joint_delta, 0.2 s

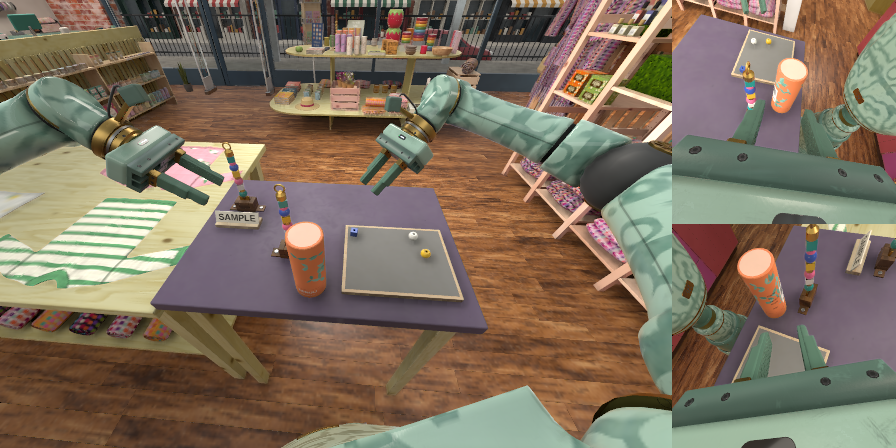R joints 91 47 -82 77 -80 99 -106, 503 -188 1189, -17 70 -70, 97 25 1, 34. L joints 96 41 -86 75 -66 96 -105, 495 125 1235, -26 -78 -57, -95 32 0, 48. Torso joints 431. Base. Camera 118 -19 1472, 70 -16 -70, -23 -97 0

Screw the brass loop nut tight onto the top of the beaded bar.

R498500499499500499498500 L519577484568513516489500 T502 B500500500
